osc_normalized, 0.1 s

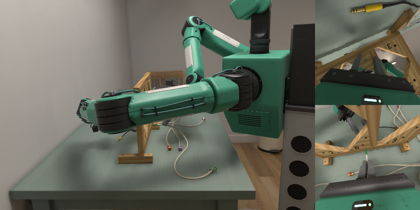R 381 193 889, 57 29 -77, 46 -89 1, 4. L 497 257 880, -60 -67 -45, 38 -73 57, 36. Base. Camera -179 1101 1243, 53 -81 -25, -84 -54 -5

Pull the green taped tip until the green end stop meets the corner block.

[0.000, 0.000, 0.000, 0.000, 0.000, 0.000, 1.00, 0.000, 0.000, 0.000, 0.000, 0.000, 0.000, 0.35, 0.000, 0.000, 0.000]
